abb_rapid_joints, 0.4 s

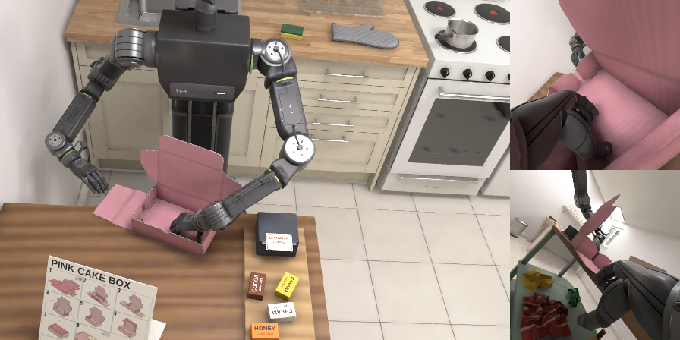R joints -41 23 29 98 117 -70 -106, 251 -321 799, 39 45 -80, 52 61 60, 57, tips 12 6 104, 18 76 105, 3 76 105, -10 74 102, -23 75 91. L joints 63 19 -90 74 106 -62 -70, 440 -17 835, -10 2 -100, 41 91 -2, 47, tips 13 -8 104, 18 -68 105, 4 -67 104, -11 -70 102, -23 -71 91. Torso joints 771. Base. Camera 1424 27 2148, -69 9 -72, 2 99 10
T_ROB_R: MoveAbsJ [-41.1,22.7,28.6,97.7,116.7,-69.5,-105.8], vmax, fine, tool0;
T_ROB_R: g_MoveTo 57.1;
T_ROB_R: Set_thumb [12.3,6.1,104.5];
T_ROB_R: Set_index [17.9,75.9,105.3];
T_ROB_R: Set_middle [3.5,75.8,104.9];
T_ROB_R: Set_ring [-10.4,74.2,101.9];
T_ROB_R: Set_little [-23.0,74.9,91.3];
T_ROB_L: MoveAbsJ [62.8,19.1,-89.6,73.7,106.2,-62.1,-69.7], vmax, fine, tool0;
T_ROB_L: g_MoveTo 46.8;
T_ROB_L: Set_thumb [13.2,-8.2,104.1];
T_ROB_L: Set_index [17.5,-68.5,105.3];
T_ROB_L: Set_middle [3.5,-66.7,104.4];
T_ROB_L: Set_ring [-11.0,-70.1,101.8];
T_ROB_L: Set_little [-23.1,-71.3,91.3];
Set_torso [770.6];
Set_base [0.0,0.0,0.0];

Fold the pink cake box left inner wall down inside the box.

T_ROB_R: MoveAbsJ [-39.3,23.1,23.5,102.1,113.0,-64.4,-102.0], vmax, fine, tool0;
T_ROB_R: g_MoveTo 54.9;
T_ROB_R: Set_thumb [12.6,5.5,104.5];
T_ROB_R: Set_index [17.9,73.3,105.3];
T_ROB_R: Set_middle [3.5,72.8,105.0];
T_ROB_R: Set_ring [-10.4,73.8,101.9];
T_ROB_R: Set_little [-23.0,73.9,92.3];
T_ROB_L: MoveAbsJ [61.9,18.7,-89.4,72.2,106.9,-62.4,-71.3], vmax, fine, tool0;
T_ROB_L: g_MoveTo 45.7;
T_ROB_L: Set_thumb [12.9,-10.2,104.4];
T_ROB_L: Set_index [17.5,-68.1,105.1];
T_ROB_L: Set_middle [3.5,-68.3,105.4];
T_ROB_L: Set_ring [-11.0,-70.2,101.9];
Set_torso [769.7];
Set_base [0.0,-0.1,0.0];
